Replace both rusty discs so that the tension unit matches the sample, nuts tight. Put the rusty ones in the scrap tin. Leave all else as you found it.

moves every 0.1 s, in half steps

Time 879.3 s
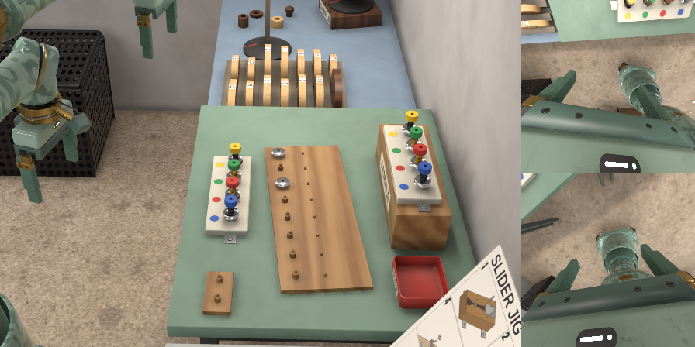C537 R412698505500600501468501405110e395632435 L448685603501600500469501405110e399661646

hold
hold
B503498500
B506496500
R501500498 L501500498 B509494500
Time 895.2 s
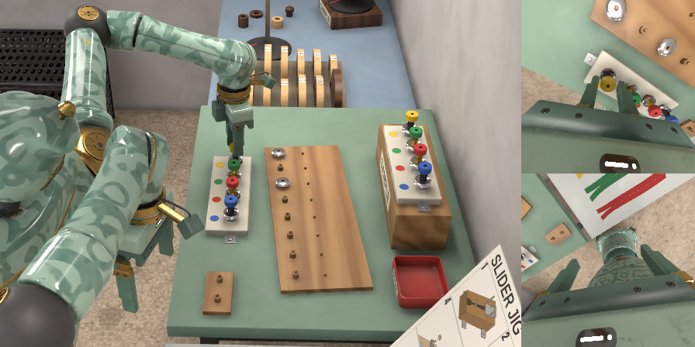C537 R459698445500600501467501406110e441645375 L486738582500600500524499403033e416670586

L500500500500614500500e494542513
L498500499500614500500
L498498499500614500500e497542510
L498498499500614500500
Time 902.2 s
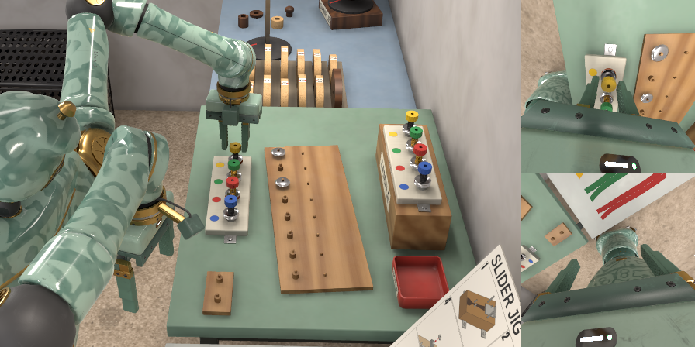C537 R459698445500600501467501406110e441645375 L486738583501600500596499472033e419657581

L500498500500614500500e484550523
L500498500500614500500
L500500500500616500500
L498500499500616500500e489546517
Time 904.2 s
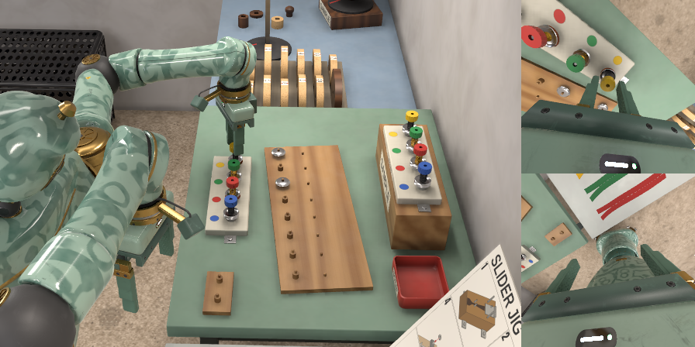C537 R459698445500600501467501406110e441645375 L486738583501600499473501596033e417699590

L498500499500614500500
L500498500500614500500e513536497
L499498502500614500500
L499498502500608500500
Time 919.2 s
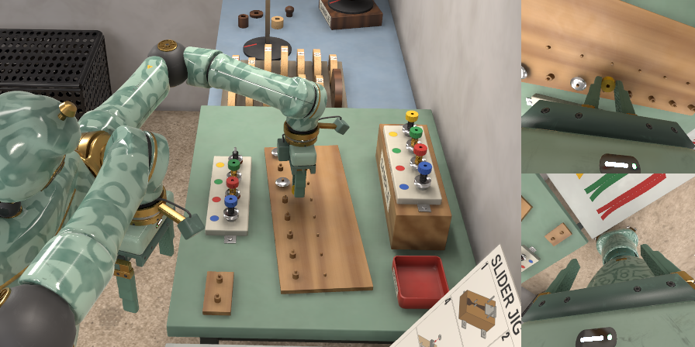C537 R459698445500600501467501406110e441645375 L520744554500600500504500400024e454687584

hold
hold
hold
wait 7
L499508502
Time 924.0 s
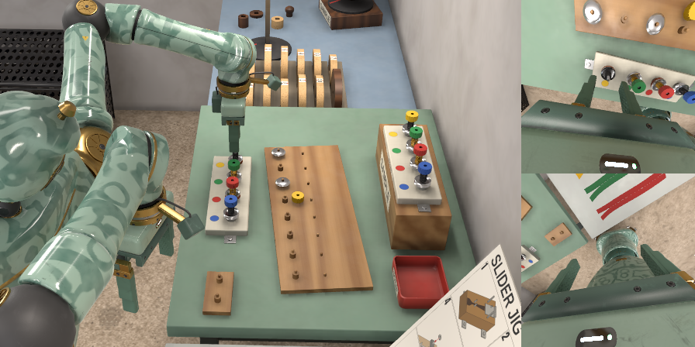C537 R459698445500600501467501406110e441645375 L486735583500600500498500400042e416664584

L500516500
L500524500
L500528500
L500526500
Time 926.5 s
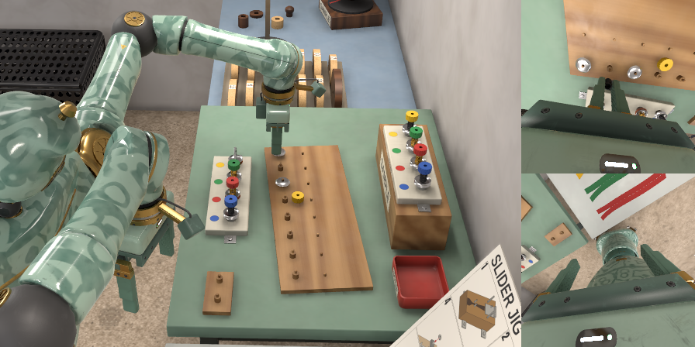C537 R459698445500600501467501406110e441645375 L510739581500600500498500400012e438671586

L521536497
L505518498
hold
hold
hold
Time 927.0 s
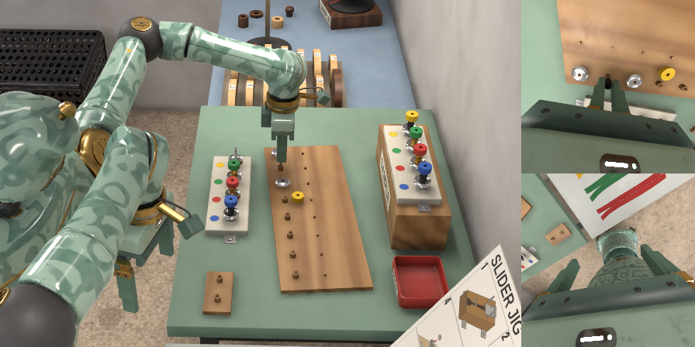C537 R459698445500600501467501406110e441645375 L512742581501600500498500400012e441675586

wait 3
L498502499
L497504501
L497508501
L497510501
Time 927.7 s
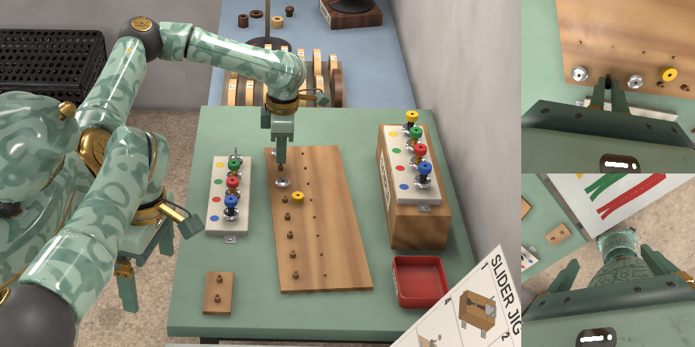C537 R459698445500600501467501406110e441645375 L512743581500600500498500400012e441675586

L500510500e501512503
L500510500
hold
hold
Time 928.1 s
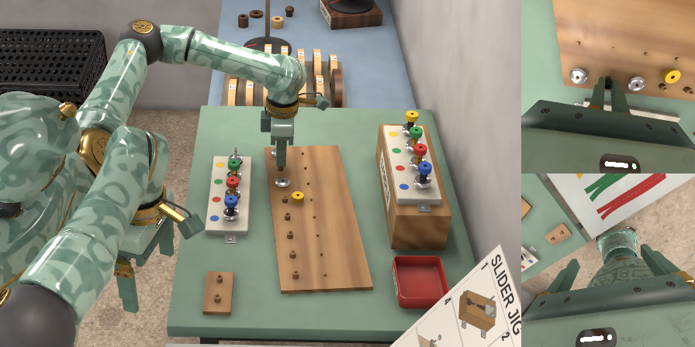C537 R459698445500600501467501406110e441645375 L512745581500600500498500400012e441676587

hold
L500498500500500500529
hold
hold
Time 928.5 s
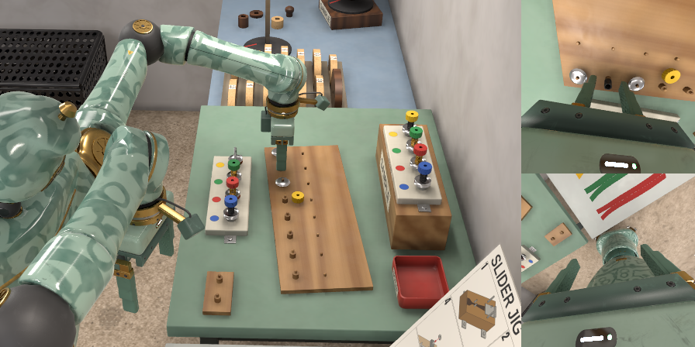C537 R459698445500600501467501406110e441645375 L512745581500600500498500400041e441676587

hold
L498494499
L498484499
L488466501
L468450502
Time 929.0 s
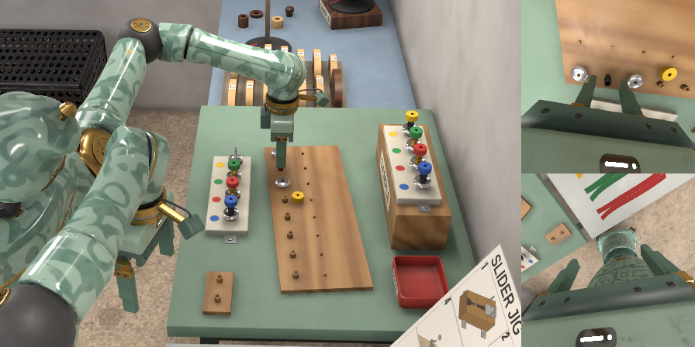C537 R459698445500600501467501406110e441645375 L511742581500600500498500400041e440675586

L445442504
L423446506
L411462507e416458489
L411482507e416474489
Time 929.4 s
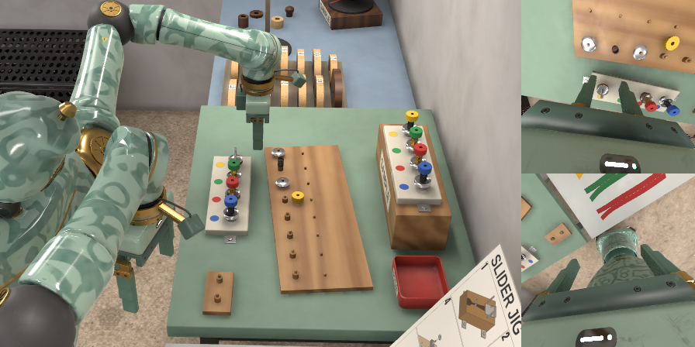C537 R459698445499600501467501406110e441645375 L497732582501600501498501400041e425665584

L430502506
L459518502
L482520500
hold
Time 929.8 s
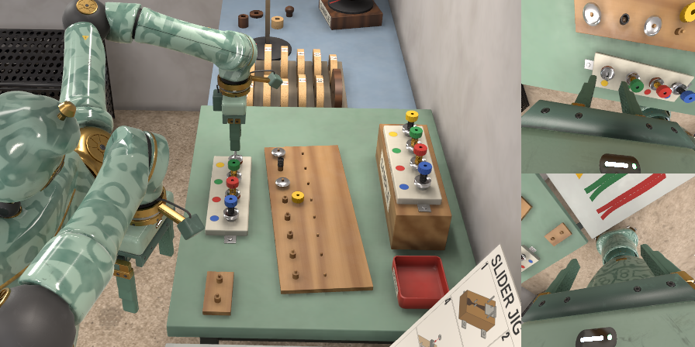C537 R459698445499600501467501406110e441645375 L487734582501600500498500400041e416663583

hold
hold
hold
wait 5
L500510500
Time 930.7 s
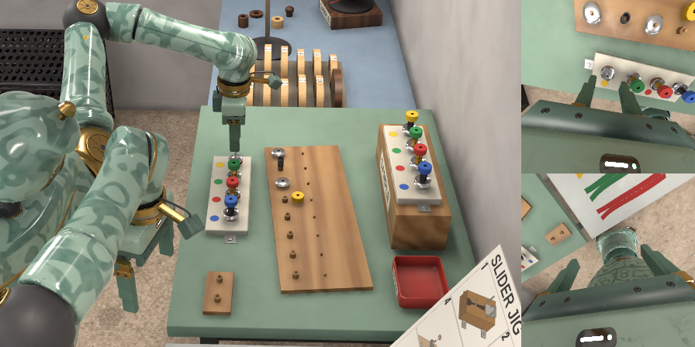C537 R459698445500600501467501406110e441645375 L487734582500600500498500400041e417663583

L499522502
L497534501
L497540501
L498538499
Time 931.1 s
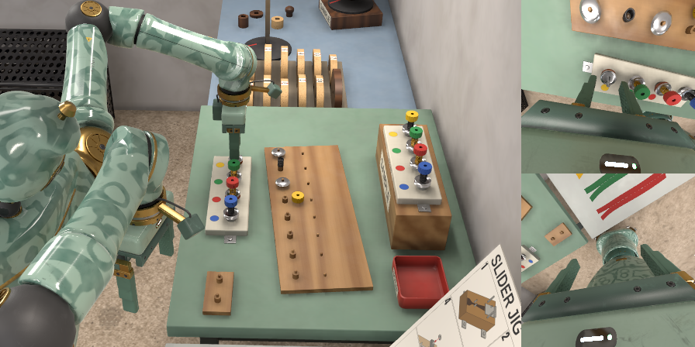C537 R459698445500600501467501406110e441645375 L486741583500600500498500400041e418666584

L500530500
L500516500e502512505
L500508500
L498502499
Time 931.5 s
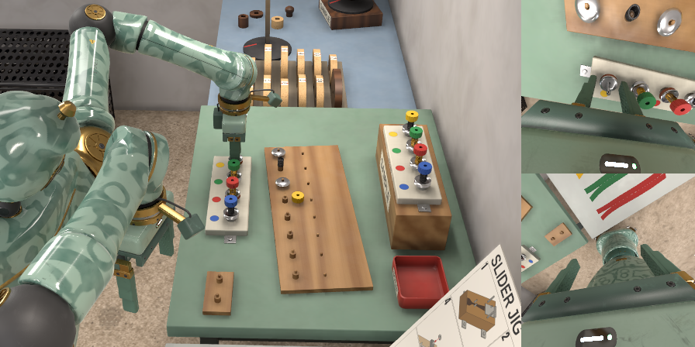C537 R459698445500600501467501406110e441645375 L487745583500600500498500400041e418668585

hold
hold
L500498500500500500473
hold
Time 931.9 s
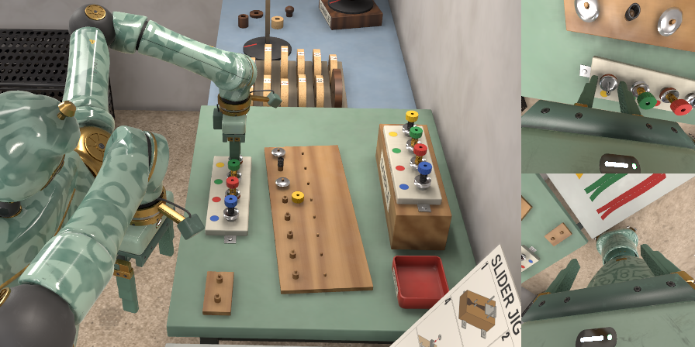C537 R459698445500600501467501406110e441645375 L487745583500600500498500400030e418668585

L500496500
hold
hold
hold
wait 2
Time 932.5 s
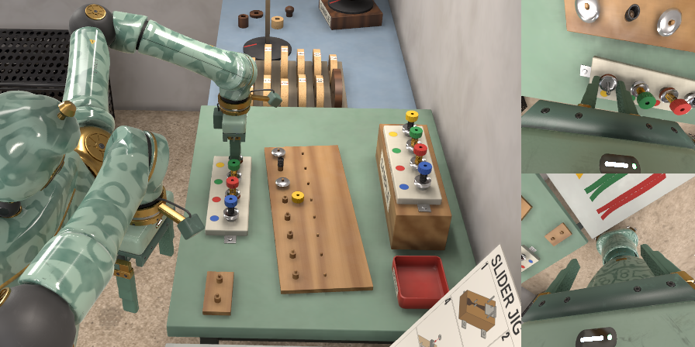C537 R459698445500600501467501406110e441645375 L487745583500600500498500400030e418668585

L498486499
L498470499
L498450499
L502440496
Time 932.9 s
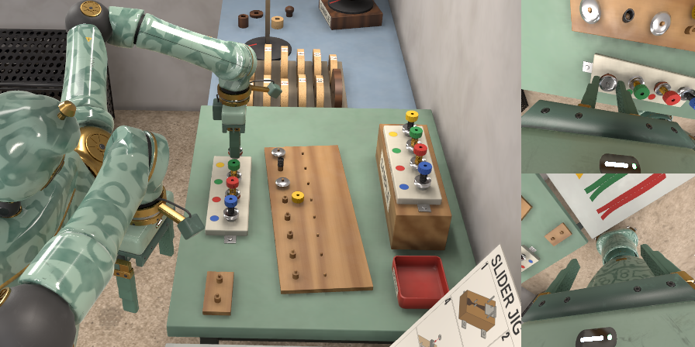C537 R459698445500600501467501406110e441645375 L486738582500600500498500400030e417665584

L512448479
L526466457
L542484434e546500503
L555496416
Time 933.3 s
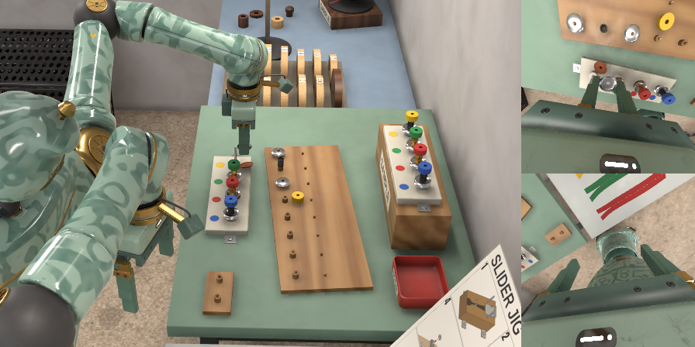C537 R459698445500600501467501406110e441645375 L493731572500600501498501400030e422662583

L560506407
L558514406
L557520408
L556528410e590556502
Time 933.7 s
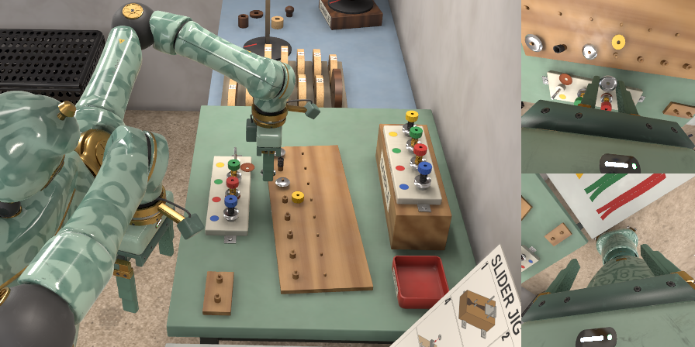C537 R459698445500600501467501406110e441645375 L505734553500600501497501400030e440666584

L553536415498498499500
L547544427
L530542453
L515534478
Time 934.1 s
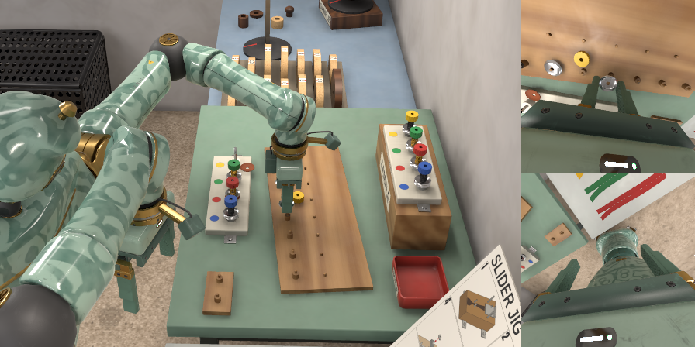C537 R459699445500600501467501406110e441645375 L514743540500600500498500400030e456683583

R497498501 L504516493
L501506498
L501500498
hold
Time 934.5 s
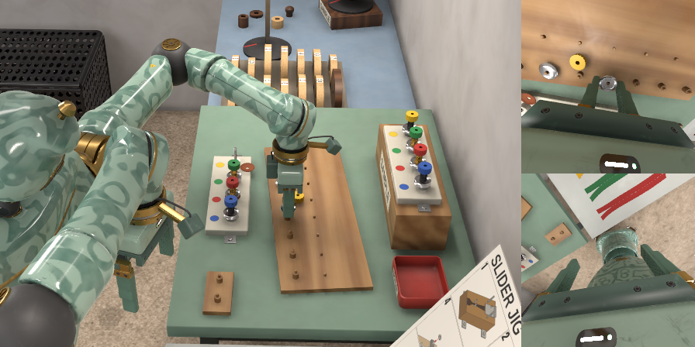C537 R459698445500600501467501406110e441645375 L514744539500600500498500400030e457685583

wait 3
L498500499
L498504499
L498508499
L498510499
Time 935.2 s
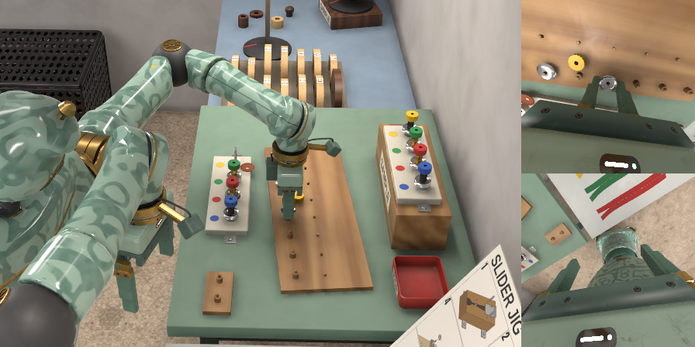C537 R459698445500600501467501406110e441645375 L514746539500600500498500400030e457686583

L498510499
L500510500
L500506500
hold
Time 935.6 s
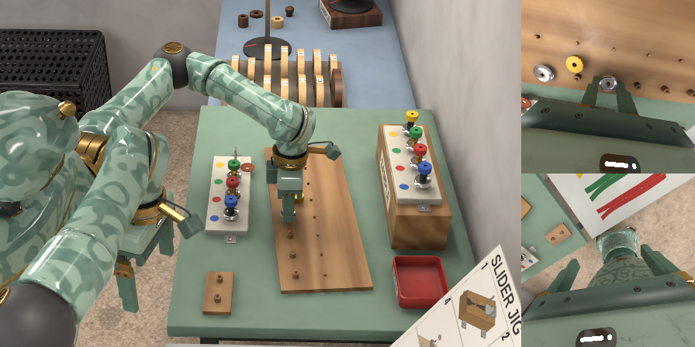C537 R459698445500600501467501406110e441645375 L514747539500600500498500400030e457687583

hold
L498500499500500500512
hold
L500498500
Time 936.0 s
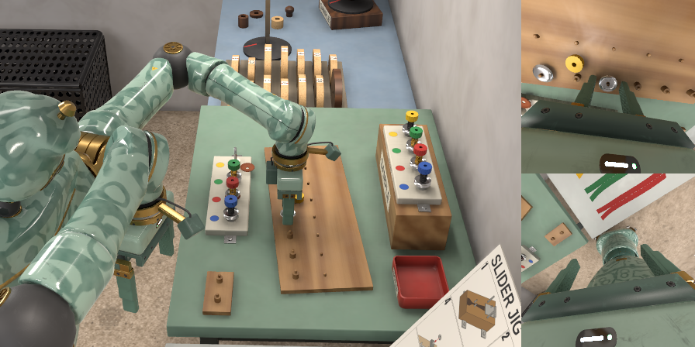C537 R459698445500600501467501406110e441645375 L514747539500600500498500400042e457688583

hold
L500488500
L498470499
L494458508
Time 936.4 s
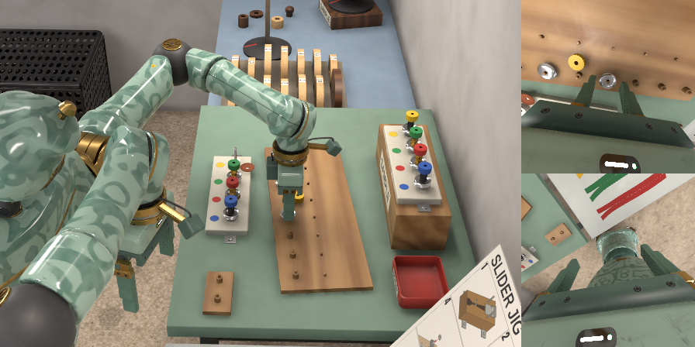C537 R459698445500600501467501406110e441645375 L514744539500600500498500400042e457685583

L483454525
L471456546
L455458567
L446462582
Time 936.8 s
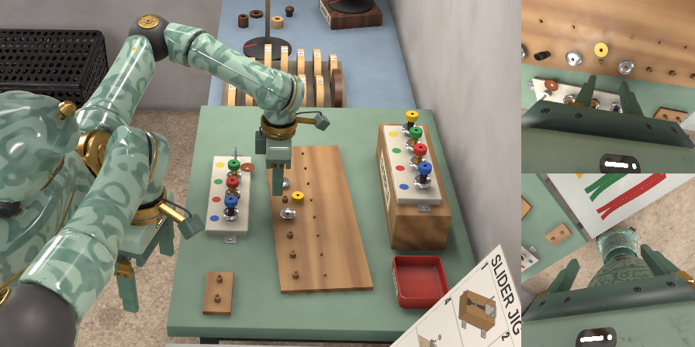C537 R459698445499600501467501406110e441645375 L507735550500600500498500400042e447673584

L442466590
L441474591e411464498
L441482591502502501500e416480498
L442490590e423490497
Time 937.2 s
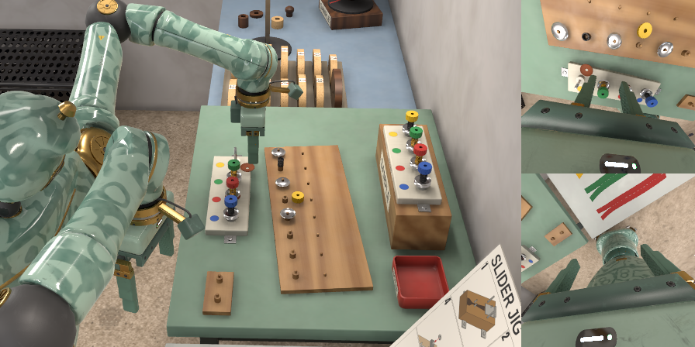C537 R459698445499600501467501406110e441645375 L495730569501600500498500400042e427664584

L444500586502500501500
L453512573
L470520547
L487522522
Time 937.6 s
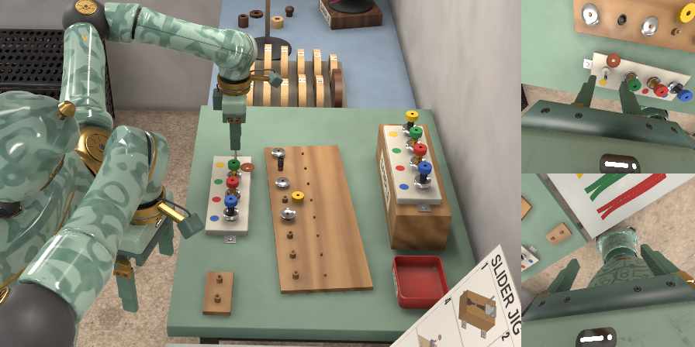C537 R459698445500600501467501406110e441645375 L487733582501600500498500400042e416664584

L496512509
hold
hold
hold
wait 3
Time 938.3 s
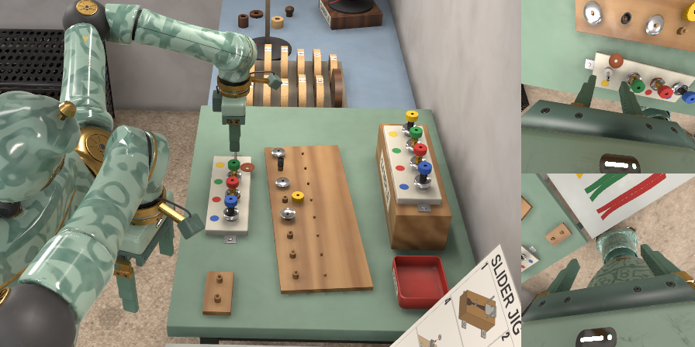C537 R459698445500600501467501406110e441645375 L486734583500600500498500400042e416664584

L514514494
L529530486
L532546485
L524550487e534528512
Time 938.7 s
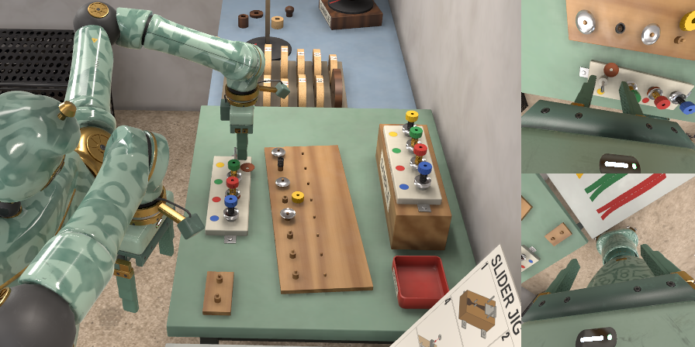C537 R459698445500600501467501406110e441645375 L491740580500600500498500400042e422667585

L513546493e521526511
L504536497e513518506
L500522500
L500508500
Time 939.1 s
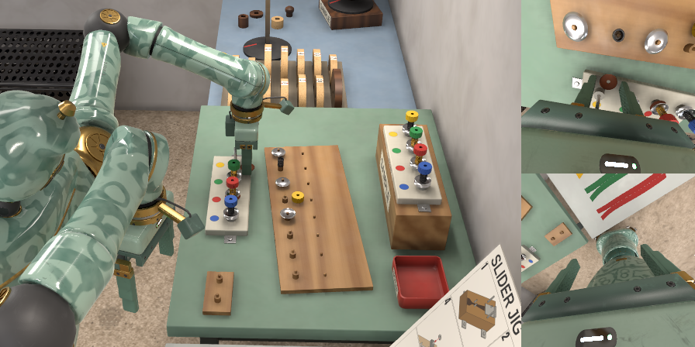C537 R459698445500600501467501406110e441645375 L493748580500600500498500400042e425671587

hold
L498500499
hold
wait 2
L500500500
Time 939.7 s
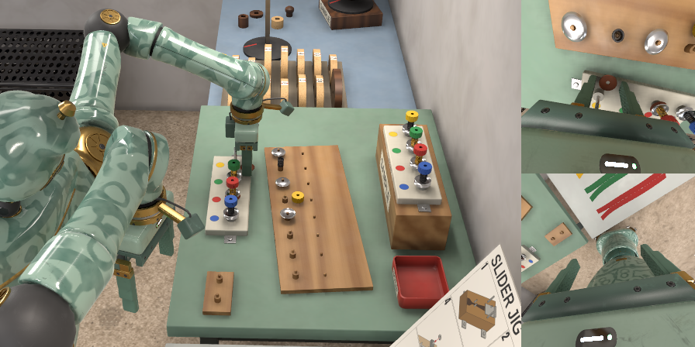C537 R459698445500600501467501406110e441645375 L493748580500600500498500400042e425671587

L500504500
hold
L498504499
hold
L500498500
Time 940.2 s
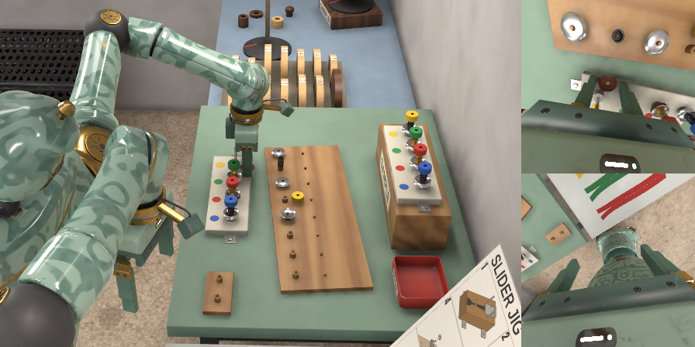C537 R459698445500600501467501406110e441645375 L493749580501600500498500400042e425671587

hold
hold
L497500501
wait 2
L498498499500500500491
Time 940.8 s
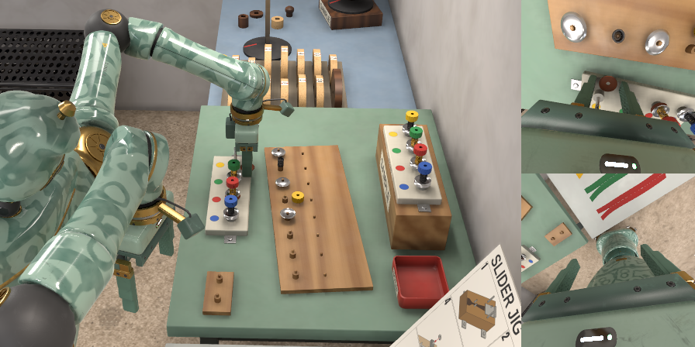C537 R459698445500600501467501406110e441645375 L493749580501600500498500400042e425671587

hold
hold
hold
L500500500500500500495
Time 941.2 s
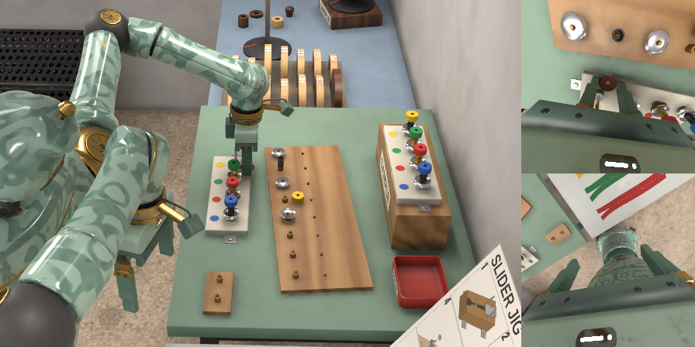C537 R459698445500600501467501406110e441645375 L493749580500600500498500400031e425671587

hold
L500500500500500500490
L500500500500500500490
L498500499500500500490
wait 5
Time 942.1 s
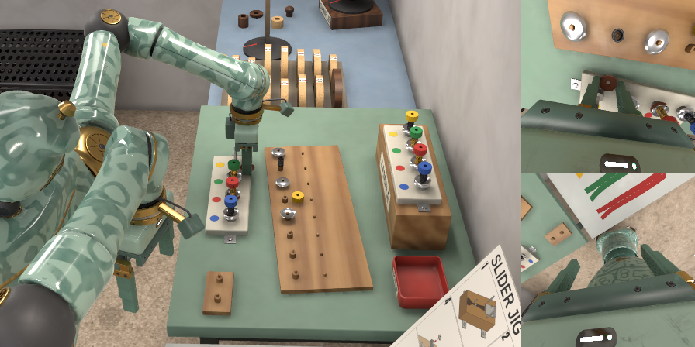C537 R459698445500600501467501406110e441645375 L493749579500600500498500400030e425671587

L500490500
L500478500
L500458500
L498444499
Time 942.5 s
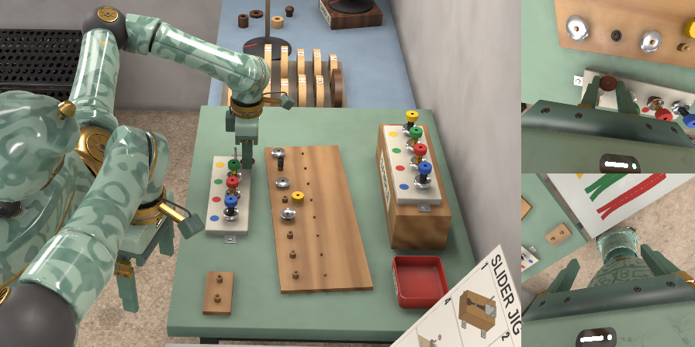C537 R459698445500600501467501406110e441645375 L493743579500600500498500400030e424669586

L497440501
L501448498
L512460481
L523470458499500497500e521498499
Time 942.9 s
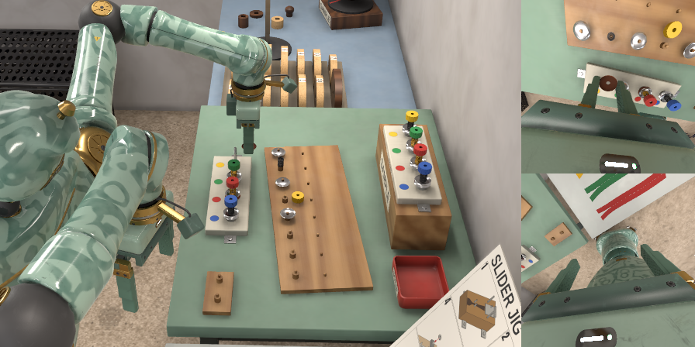C537 R459698445500600501467501406110e441645375 L495733577501600500498500400030e424665585

L538478432e538504501
L549482415500500496500e555508501
L556488405498500495500e569516501
L560492407498500495500
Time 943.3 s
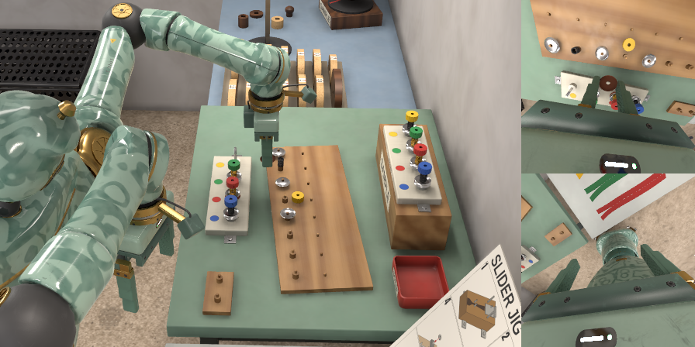C537 R459698445500600501467501406110e441645375 L505729559503600500498501400030e435667585

L562494408498500495500
L562496410498500495500
L556496423498500495500
L548498439498498495500e561514481
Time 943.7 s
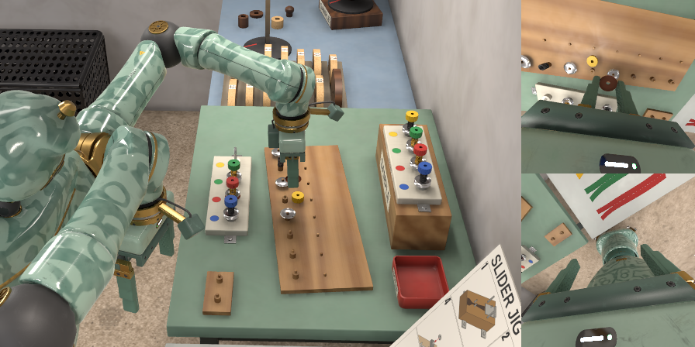C537 R459698445500600501467501406110e441645375 L517729542506600500498500400030e453675583

L545498446498498495500e549470469
L556496436499498493500
L567498424499500493500
L577500418497500492500
